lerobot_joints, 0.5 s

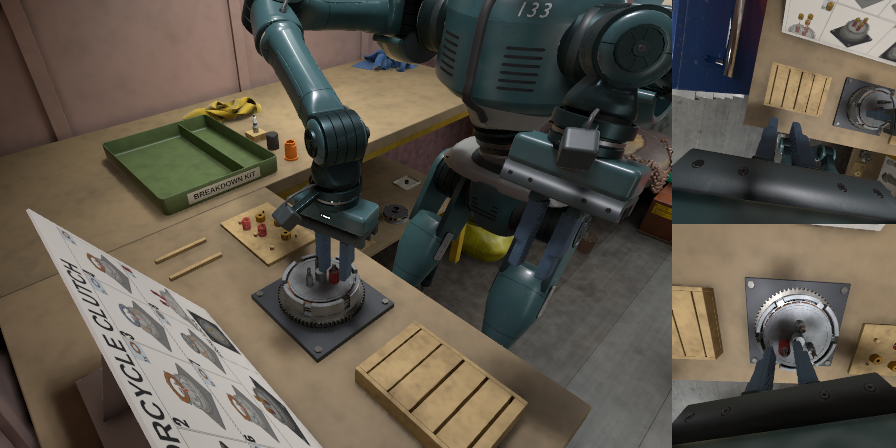R joints 99 7 -113 84 -79 70 -123, 462 11 83, 1 -2 -100, 28 -96 2, 25. L joints 104 67 -91 126 -91 89 -120, 405 257 219, 26 0 -97, 1 -100 0, 18. Torso joints 394. Base. Camera 784 379 515, -54 -61 -58, -74 67 -1
{"right_j1.pos": 99.4, "right_j2.pos": 7.2, "right_j3.pos": -113.2, "right_j4.pos": 83.9, "right_j5.pos": -78.6, "right_j6.pos": 70.2, "right_j7.pos": -123.3, "right_grip.pos": 23, "left_j1.pos": 103.7, "left_j2.pos": 66.9, "left_j3.pos": -90.6, "left_j4.pos": 126.4, "left_j5.pos": -91.3, "left_j6.pos": 88.8, "left_j7.pos": -120.1, "left_grip.pos": 16, "t1.pos": 394.2, "forward.pos": 0.0, "left.pos": 0.0, "turn_left.pos": 0.0}

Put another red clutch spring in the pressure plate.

{"right_j1.pos": 101.2, "right_j2.pos": 7.8, "right_j3.pos": -112.3, "right_j4.pos": 84.6, "right_j5.pos": -77.1, "right_j6.pos": 71.6, "right_j7.pos": -117.9, "right_grip.pos": 22, "left_j1.pos": 103.7, "left_j2.pos": 66.9, "left_j3.pos": -90.6, "left_j4.pos": 126.4, "left_j5.pos": -91.3, "left_j6.pos": 88.8, "left_j7.pos": -120.0, "left_grip.pos": 16, "t1.pos": 394.2, "forward.pos": -0.1, "left.pos": 0.1, "turn_left.pos": 0.0}
